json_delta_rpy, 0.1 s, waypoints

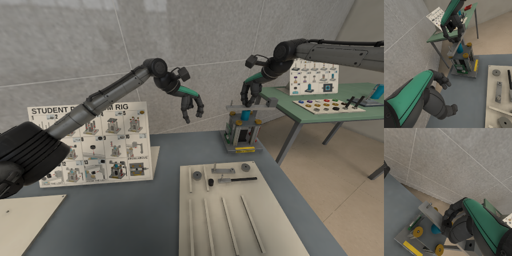R 732 -165 982, -1 1 -100, 95 31 -1, 15, tips 18 31 124, 24 58 124, 5 64 125, -10 42 56, -22 42 51. L 642 58 955, -11 -15 -98, -79 61 0, 47, tips 15 -16 124, 23 -78 125, 7 -78 125, -10 -40 66, -21 -39 60. Base. Head 6 21. Camera 202 12 1210, 82 10 -57, 10 -99 -2

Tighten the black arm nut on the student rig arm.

{"right": {"position": {"x": 0.4, "y": -5.9, "z": 0.0}, "rotation": {"roll": -0.4, "pitch": 0.1, "yaw": -3.3}, "grip": 0.01, "thumb": {"thumb_x": 0.0, "thumb_y": 35.4, "thumb_z": -17.0}, "index": {"index_x": -3.5, "index_y": -17.3, "index_z": -7.8}, "middle": {"middle_x": 0.0, "middle_y": -21.2, "middle_z": -10.1}, "ring": {"ring_x": -0.4, "ring_y": 1.3, "ring_z": -0.6}, "little": {"little_x": 0.4, "little_y": -0.2, "little_z": 0.5}}, "left": {"position": {"x": 0.5, "y": -1.1, "z": 0.3}, "rotation": {"roll": 0.2, "pitch": -0.2, "yaw": 0.8}, "thumb": {"thumb_x": -0.1, "thumb_y": -0.6, "thumb_z": 0.2}, "index": {"index_x": 0.0, "index_y": -0.1, "index_z": 0.0}, "middle": {"middle_x": 0.1, "middle_y": 0.0, "middle_z": -0.1}, "ring": {"ring_x": 0.0, "ring_y": 0.0, "ring_z": 0.3}, "little": {"little_x": 0.6, "little_y": 0.2, "little_z": -0.3}}, "base": {"forward": 0.0, "left": -0.3, "turn_left": -0.1}}
